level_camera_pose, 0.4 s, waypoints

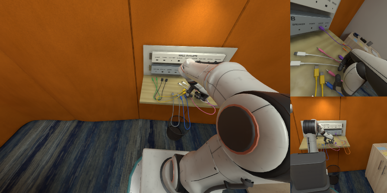R 349 528 468, -2 100 4, 100 2 6, 4, tips 24 48 155, 26 85 157, 9 62 106, -14 57 94, -30 56 84. Base. Camera 1418, 0 74 67, 100 0 0
R587632367498600504600502506004t500500500i500500500m500500500r500500500l500500500 B500500500

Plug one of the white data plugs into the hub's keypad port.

R586629370498600504600502506004i500500499r500501499
